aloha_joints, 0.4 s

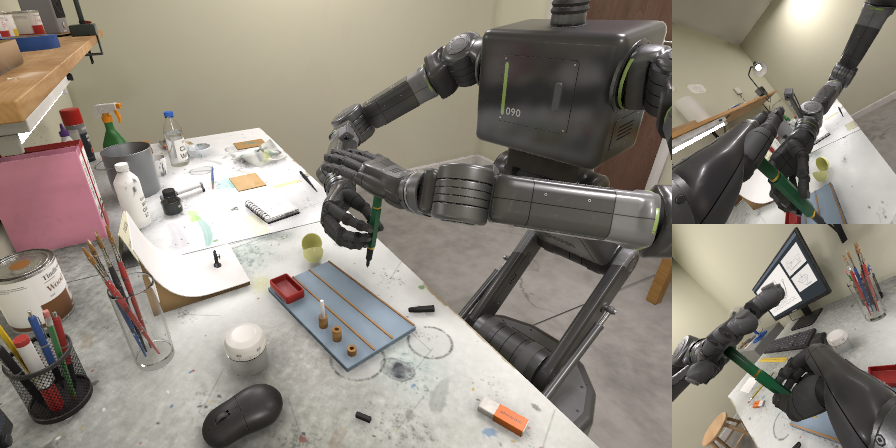R joints 51 43 -63 100 109 -14 30, 510 -5 160, -14 97 -22, 99 15 3, 10, tips 14 32 124, 22 56 125, 3 57 124, -13 57 122, -28 54 109. L joints 74 35 -72 88 133 -43 -64, 500 -25 195, 2 -60 -80, -3 80 -60, 30, tips 55 -104 74, 26 -143 97, 4 -154 102, -18 -145 97, -40 -123 86. Torso joints 248. Base. Camera 898 478 511, -48 -73 -48, -82 57 -4
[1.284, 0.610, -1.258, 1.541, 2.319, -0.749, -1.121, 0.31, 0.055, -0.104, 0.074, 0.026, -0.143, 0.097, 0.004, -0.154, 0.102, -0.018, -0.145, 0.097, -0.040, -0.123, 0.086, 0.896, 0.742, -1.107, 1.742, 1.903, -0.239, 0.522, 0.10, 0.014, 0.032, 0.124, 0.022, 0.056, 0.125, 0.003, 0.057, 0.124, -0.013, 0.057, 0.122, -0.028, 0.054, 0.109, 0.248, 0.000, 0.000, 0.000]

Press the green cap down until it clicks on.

[1.263, 0.603, -1.276, 1.529, 2.335, -0.736, -1.164, 0.31, 0.056, -0.104, 0.074, 0.026, -0.143, 0.097, 0.004, -0.153, 0.102, -0.018, -0.145, 0.098, -0.040, -0.123, 0.085, 0.891, 0.739, -1.098, 1.741, 1.908, -0.241, 0.512, 0.00, 0.018, 0.061, 0.112, 0.020, 0.041, 0.119, 0.004, 0.050, 0.121, -0.012, 0.055, 0.121, -0.028, 0.054, 0.109, 0.248, 0.000, 0.000, 0.000]
